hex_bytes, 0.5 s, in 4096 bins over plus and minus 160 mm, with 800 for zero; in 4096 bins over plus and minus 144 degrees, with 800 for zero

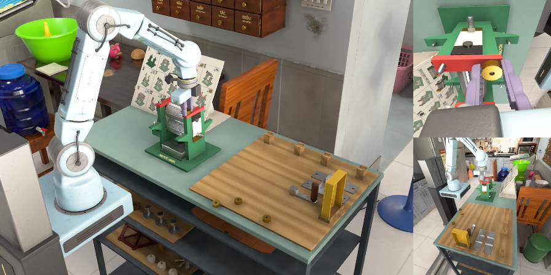R -81 742 1425, 0 100 0, -50 0 -86, 24. Base. Camera 955, -1 52 86, 100 3 0

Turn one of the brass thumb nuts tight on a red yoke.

8868498027FE800B3EFFF800800800
